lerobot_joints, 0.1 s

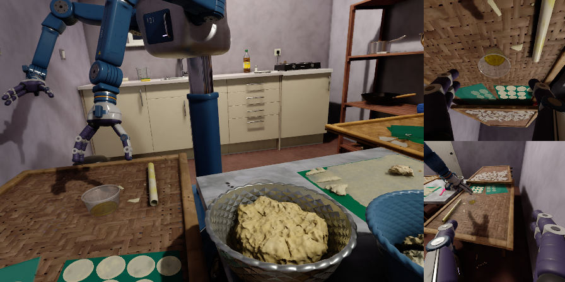R joints 113 44 82 64 -61 -58, 598 -317 248, 50 79 -37, 84 -54 -3, 126, tips 0 -75 146, 12 74 147, -12 74 147. L joints 105 -10 82 -83 -15 34, 643 208 103, 38 24 -90, -55 83 -1, 122, tips 0 70 146, 12 -69 146, -12 -69 146. Torso joints 788. Camera 989 829 321, -78 -56 -29, -57 82 -6
{"right_j1.pos": 112.6, "right_j2.pos": 44.3, "right_j3.pos": 82.2, "right_j4.pos": 64.1, "right_j5.pos": -61.4, "right_j6.pos": -58.4, "right_grip.pos": 100, "right_thumb_x.pos": 0.0, "right_thumb_y.pos": -74.9, "right_thumb_z.pos": 145.6, "right_index_x.pos": 11.5, "right_index_y.pos": 73.7, "right_index_z.pos": 146.7, "right_middle_x.pos": -11.5, "right_middle_y.pos": 73.7, "right_middle_z.pos": 146.7, "left_j1.pos": 105.2, "left_j2.pos": -10.4, "left_j3.pos": 82.0, "left_j4.pos": -82.6, "left_j5.pos": -15.1, "left_j6.pos": 34.1, "left_grip.pos": 97, "left_thumb_x.pos": 0.0, "left_thumb_y.pos": 69.9, "left_thumb_z.pos": 145.6, "left_index_x.pos": 11.5, "left_index_y.pos": -69.2, "left_index_z.pos": 146.5, "left_middle_x.pos": -11.5, "left_middle_y.pos": -69.5, "left_middle_z.pos": 146.4, "t1.pos": 787.7}

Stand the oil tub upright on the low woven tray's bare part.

{"done": true}
